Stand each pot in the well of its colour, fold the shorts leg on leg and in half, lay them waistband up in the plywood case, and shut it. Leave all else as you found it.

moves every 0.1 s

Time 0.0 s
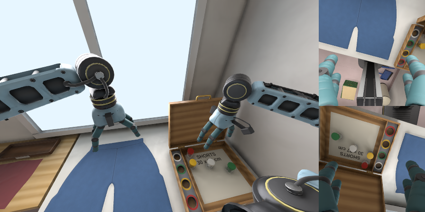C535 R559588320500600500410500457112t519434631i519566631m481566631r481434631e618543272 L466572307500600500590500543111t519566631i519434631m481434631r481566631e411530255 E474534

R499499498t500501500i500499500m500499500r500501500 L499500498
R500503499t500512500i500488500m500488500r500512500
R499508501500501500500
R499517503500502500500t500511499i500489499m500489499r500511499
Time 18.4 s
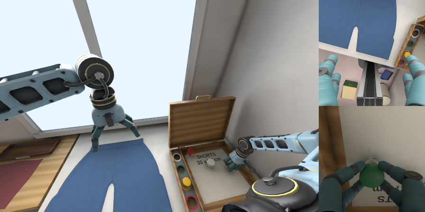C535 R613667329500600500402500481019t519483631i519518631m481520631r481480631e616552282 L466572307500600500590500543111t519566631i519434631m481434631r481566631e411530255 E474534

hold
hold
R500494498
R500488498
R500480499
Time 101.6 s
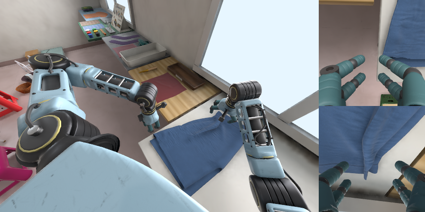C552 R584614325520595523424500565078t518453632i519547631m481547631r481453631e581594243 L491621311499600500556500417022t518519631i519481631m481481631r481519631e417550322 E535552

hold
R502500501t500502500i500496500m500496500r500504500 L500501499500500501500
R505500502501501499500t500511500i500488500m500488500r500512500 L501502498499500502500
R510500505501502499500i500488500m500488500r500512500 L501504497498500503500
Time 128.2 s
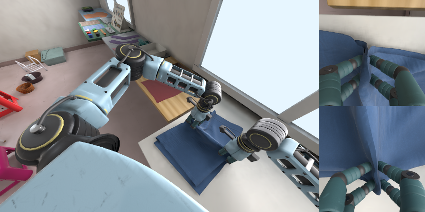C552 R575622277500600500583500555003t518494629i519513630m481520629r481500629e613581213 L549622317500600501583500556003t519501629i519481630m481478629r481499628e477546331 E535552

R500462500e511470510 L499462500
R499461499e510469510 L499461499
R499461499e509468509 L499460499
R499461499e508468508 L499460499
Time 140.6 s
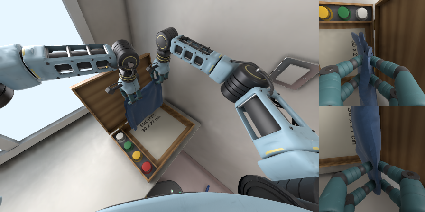C551 R500590370483597516430477568002t519495629i519514631m481520629r481501628e564549309 L467590336483597516430477567003t518501629i519481630m481479629r481499628e415528282 E492550

R493507513503496502500 L497507508
R495505509 L496505507
R497504506 L497504506501499501500
R498503504502500501500 L497502504
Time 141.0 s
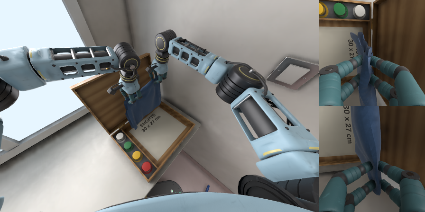C551 R498592373482597517429475566002t519495629i519514631m481520629r481501628e561550309 L466592339482597517429475566003t518501629i519481630m481479629r481499628e417529283 E492550

L499501502
R500500501 L499500500
hold
hold
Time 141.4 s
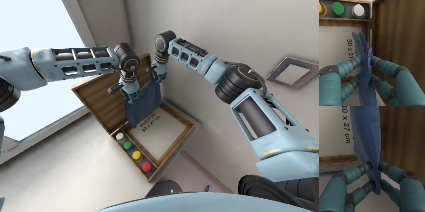C551 R498593374481597518429474565002t519495629i519514631m481520629r481501628e560550309 L466593340481597517429474565003t518501629i519481630m481479629r481499628e417529283 E492550

R500499499500500500500
hold
hold
R501499498
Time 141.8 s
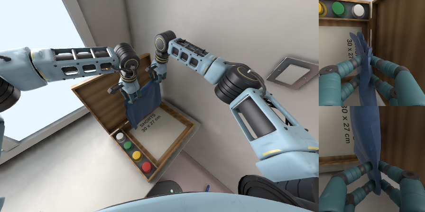C551 R498593374481597517429474566002t519495629i519514631m481520629r481501628e560550309 L466593340481597517429474565003t518501629i519481630m481479629r481499628e417529283 E492550

hold
hold
hold
hold
R499501500 L498500500501501501500
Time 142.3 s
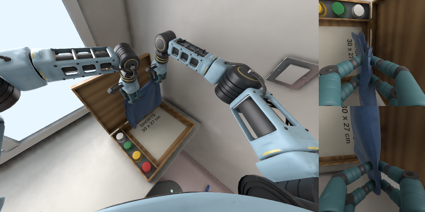C551 R498593374481597517429474566002t519495629i519514631m481520629r481501628e560550309 L466593340481597517429474565003t518501629i519481630m481479629r481499628e417529283 E492550

R497503502501499501500 L496502502502501501500
R494505504502499501500 L493504504
R491508507 L490507507502500501500
R488512509502500501500 L488512509
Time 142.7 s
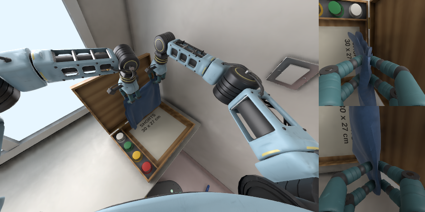C551 R496594376480596518429473565002t519495629i519514631m481520629r481501628e558551309 L464594341480596519429473565003t518501629i519481630m481479629r481499628e416530283 E492550

R487516510502500501500 L487516510502500502500
R489520507502500502500 L489521508
R493523504 L492523504502500502500
R499525499502500502500 L498525499
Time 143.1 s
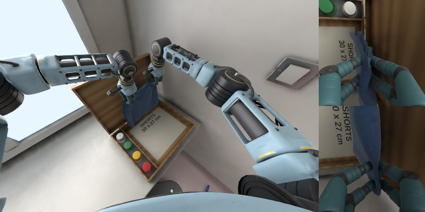C551 R493599379479596519429472565002t519495629i519514631m481520629r481501628e553553308 L461599344479596520430471565003t518501629i519481630m481479629r481499628e416532283 E492550

R505525495 L504526495502500502500
R511523491502500501500 L510523490
R515520487502500501500e529511500 L514520487
R518517484502500502500 L516517484502500501500
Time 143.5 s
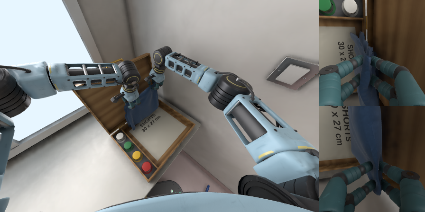C551 R494608377478595521430469564002t519496629i519514631m481520629r481501628e558557308 L463607343477595521430469565003t518501629i519482630m481479629r481499628e417535285 E492550

R519515482 L518516482
R519515481501500502500 L518515481502500502500
R520514481 L519515481
R520515481501500501500 L518515481
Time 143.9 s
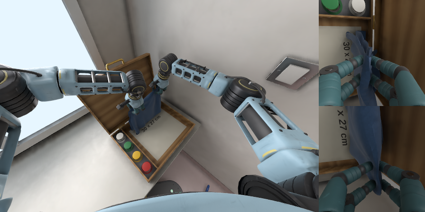C551 R499612373476594523430467564002t519496629i519514631m481520629r481501628e569560307 L467612339476594523431467564003t518501629i519482630m481479629r481499628e420537286 E492550

R519515482501500501500 L518515482501500501500
R519515482501500502500 L517515482501500501500
R518515482 L517515482502500501500
R517514484501500502500 L516514484
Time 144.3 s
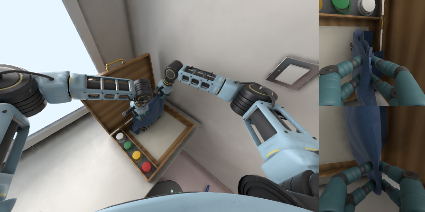C551 R505617368475594524431465563002t519496629i519514631m481520630r481501628e579563305 L473617333475594524431465564003t518501629i519482630m481479629r481499628e423538288 E492550

R515512486501500501500 L514513485502500501500
R512509489502500501500 L511510488501500502500
R509507491i500465478 L508507491
L504504494501500501500
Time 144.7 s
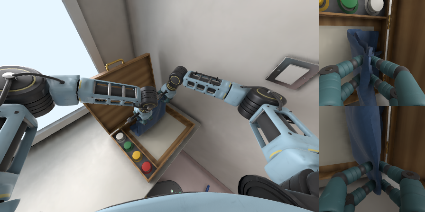C551 R509621364473593525432463563002t519496629i519514631m481520630r481501628e584565303 L477621330473593525432463563003t518501629i519482630m481479629r481499628e427540289 E492550

L502502496
hold
hold
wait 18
R501499498501500501500 L500499497
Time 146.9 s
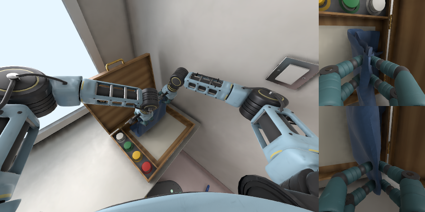C551 R510622363473593525432463563002t519496629i519514631m481520630r481501628e585566302 L478622329473593526432462563003t518501629i519482630m481479629r481499628e427540289 E492550

R502499496 L502499496
R504498495 L504499494
R506498493 L506498492
R508498491 L507498490
